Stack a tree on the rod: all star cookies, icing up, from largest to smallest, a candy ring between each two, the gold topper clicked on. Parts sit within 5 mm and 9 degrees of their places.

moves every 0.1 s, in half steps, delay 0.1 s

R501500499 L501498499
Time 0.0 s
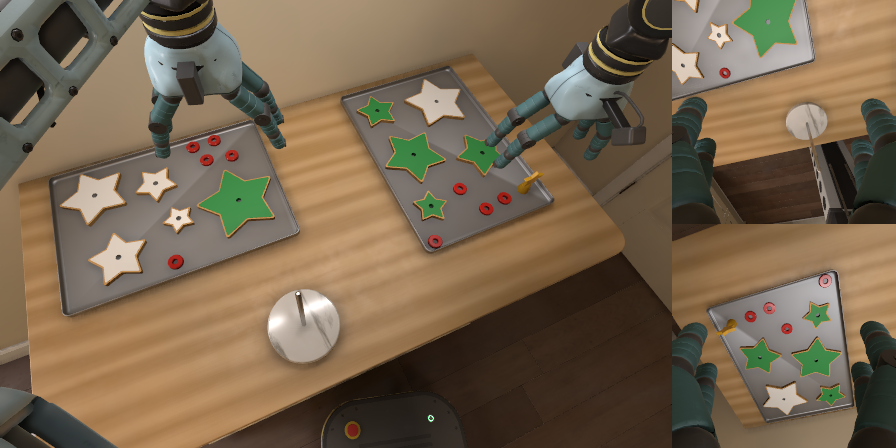C563 R579601332500600500401500488112t519434631i519566631m481566631r481434631e644557292 L472587324500600500599500512112t519566631i519434631m481434631r481566631e448544252

B499501506
B495503520
R499498496 L500500494 B491506538
B488509551
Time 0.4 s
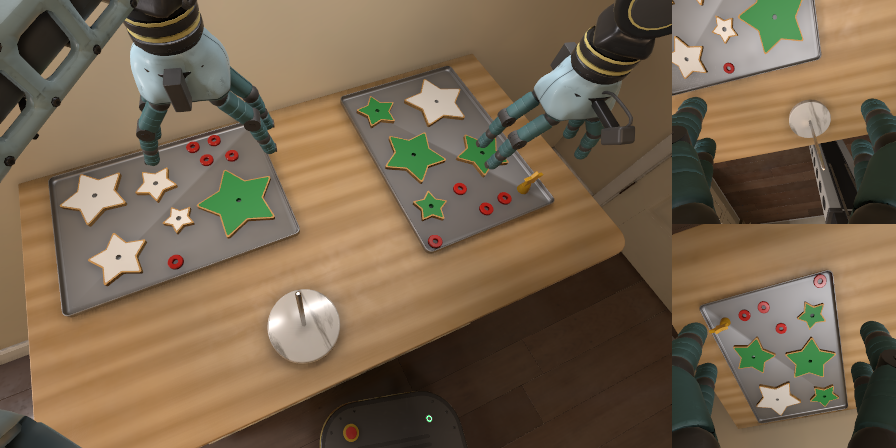C563 R574602332500600499401500484112t519434631i519566631m481566631r481434631e641557294 L468587320500600499599500516112t519566631i519434631m481434631r481566631e447544249

B486510558
B486509556
B489507546
B493505530
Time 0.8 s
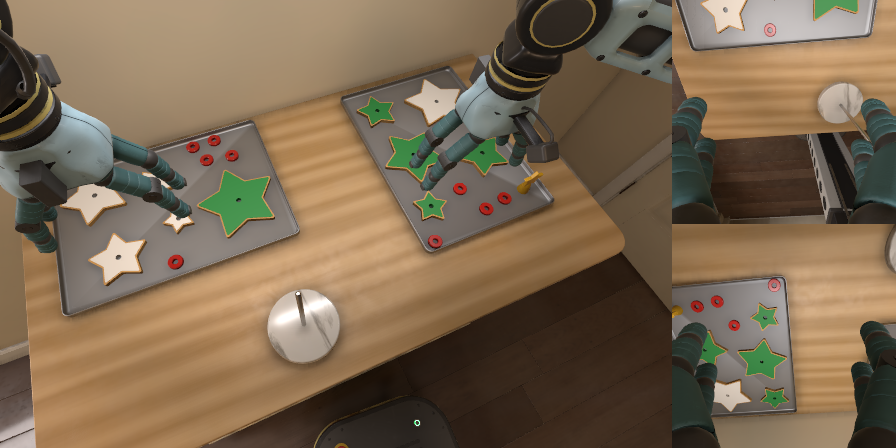C563 R548601324501600500405501468112t519434631i519566631m481566631r481434631e623557299 L446587295501600500595499532112t519566631i519434631m481434631r481566631e438545223

B497502513
hold
hold
L500498497
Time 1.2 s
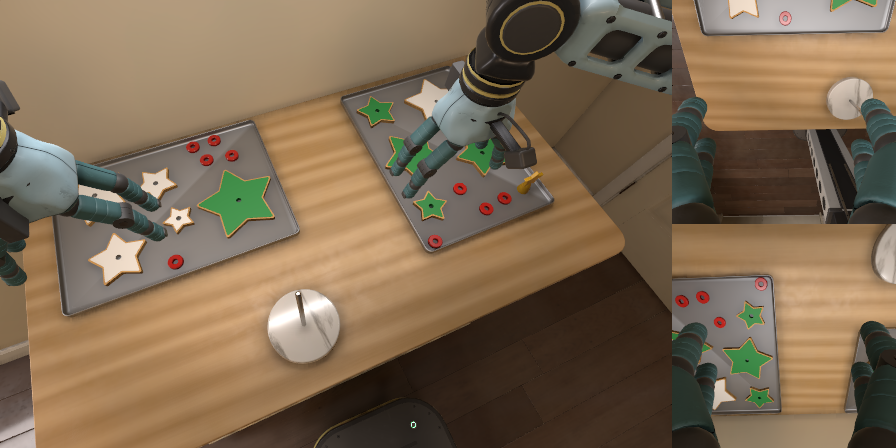C563 R544601324500600500406500465112t519434631i519566631m481566631r481434631e616557301 L443587290500600500594500535112t519566631i519434631m481434631r481566631e437544215

hold
hold
hold
hold
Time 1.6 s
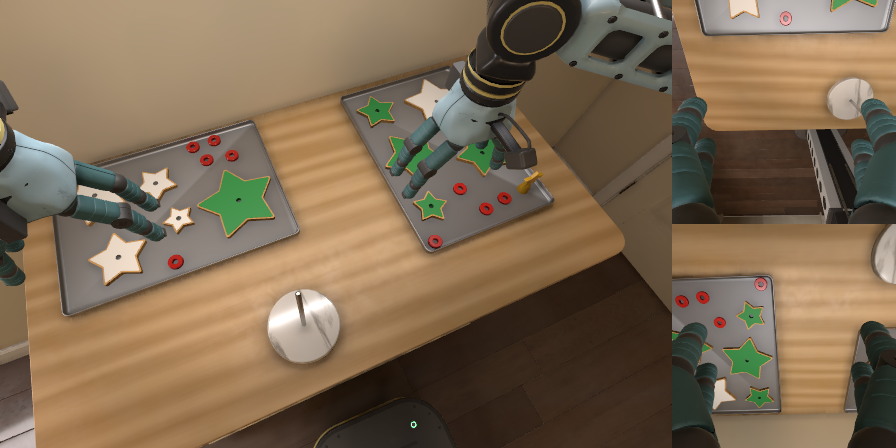C563 R544601323500600500407500464112t519434631i519566631m481566631r481434631e617557301 L442587290500600500594500535112t519566631i519434631m481434631r481566631e437545215

hold
R501504499 L503502497
R503514497e497516500 L501514496e501516504
R503530497e497532500 L501530496e501532504
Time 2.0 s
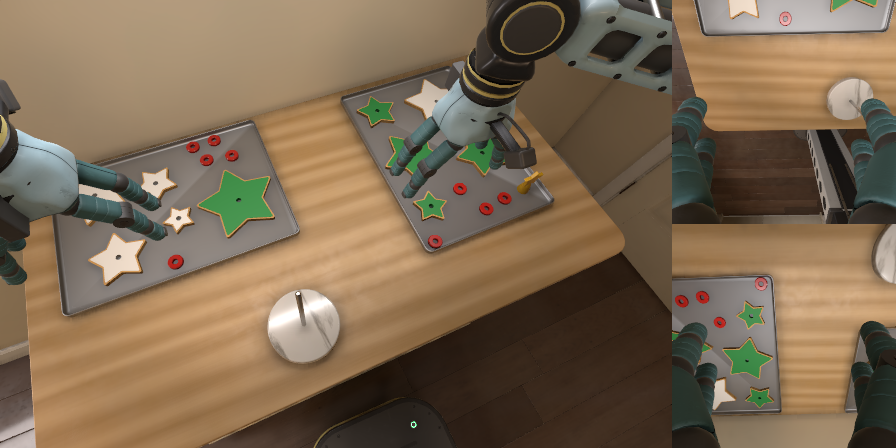C563 R544602323500600500407500465112t519434631i519566631m481566631r481434631e617557301 L443587290500600500594500535112t519566631i519434631m481434631r481566631e437545215

R503546497e499548501 L501546499e501548504
R501558499e499556501 L503558500e499554504
R501558499e499556501 L503558500e500554503
R501554499e499554501 L501554499e500554503
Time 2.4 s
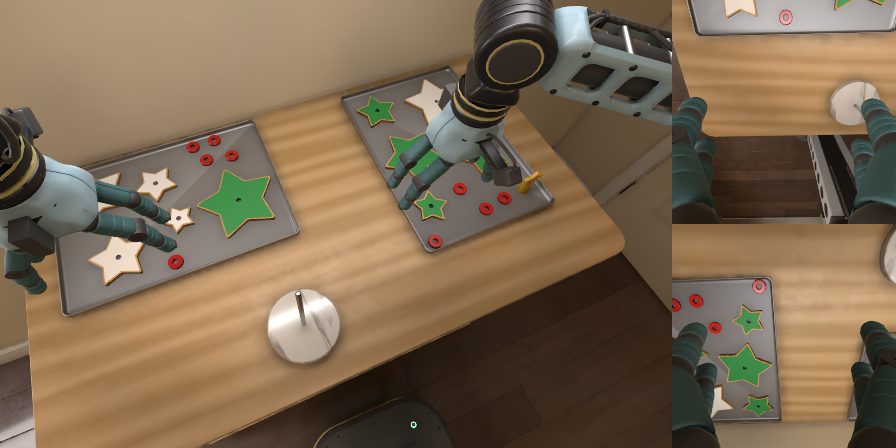C563 R544610323500600500407500465112t519434631i519566631m481566631r481434631e617564301 L443596290500600500594500535112t519566631i519434631m481434631r481566631e437552215

R503550497e497552500 L501548496e501550504
R503550497e497552500 L501550496e501552504
R501552499e497554500 L503552497e501552504
R501550499e496552501 L501550499e501552504
